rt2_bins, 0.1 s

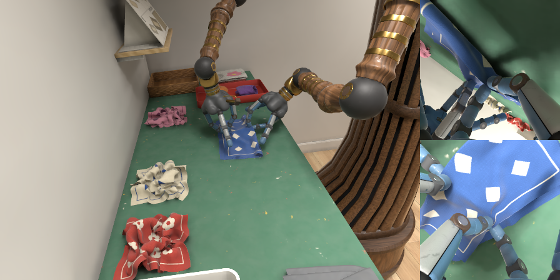R 624 8 46, -21 -1 -98, 98 1 -21, 0, tips 0 -7 176, 146 0 157, 0 12 178, -146 0 157. L 515 6 43, 74 1 -67, -67 -1 -74, 0, tips 0 7 176, 146 0 157, 0 -11 173, -146 0 157. Base. Camera 705 1048 644, -1 -85 -52, -99 7 -10

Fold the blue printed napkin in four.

0 128 128 132 128 130 128 254 128 128 128 128 128 128 128 129 129 128 128 128 128 128 133 128 130 128 255 128 128 128 128 128 128 128 128 128 128 128 128 128 128 128
